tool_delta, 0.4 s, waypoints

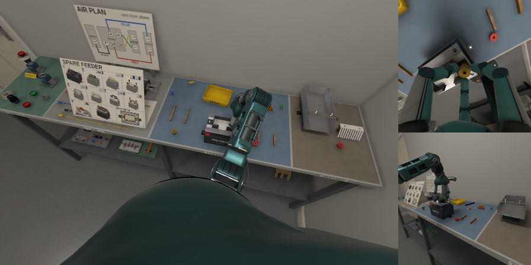R 173 679 460, 0 100 -1, 24 -1 -97, 29, tips 0 -23 152, 20 11 152, -20 11 152. Base. Camera 1688, 0 86 52, 100 0 0

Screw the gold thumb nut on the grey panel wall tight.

R501499500501501394497t500502501i497499500m502499501 B500500500
